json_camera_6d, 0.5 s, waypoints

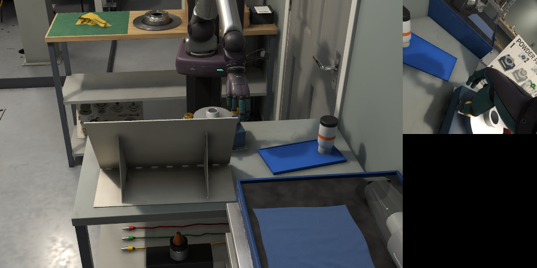R 136 -69 1677, 0 85 53, 10 53 -84, 49, tips 21 10 125, 24 74 125, 6 74 125, -10 40 66, -21 39 59. Base. Camera 958, 0 -85 -53
{"arm": {"position": [0.136, -0.069, 1.677], "rotation": [0.995, -0.057, 0.082, 0.100, 0.531, -0.841], "gripper": 0.049, "thumb": [0.021, 0.010, 0.125], "index": [0.024, 0.074, 0.125], "middle": [0.006, 0.074, 0.125], "ring": [-0.010, 0.040, 0.066], "little": [-0.021, 0.039, 0.059]}, "base": [0.000, 0.000, 0.000]}

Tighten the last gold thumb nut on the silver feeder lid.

{"arm": {"position": [0.146, -0.086, 1.705], "rotation": [0.764, -0.348, 0.544, 0.645, 0.406, -0.647], "gripper": 0.038, "thumb": [0.015, 0.021, 0.124], "index": [0.024, 0.074, 0.125], "middle": [0.006, 0.074, 0.125], "ring": [-0.010, 0.040, 0.066], "little": [-0.021, 0.039, 0.059]}, "base": [0.000, 0.000, -0.001]}
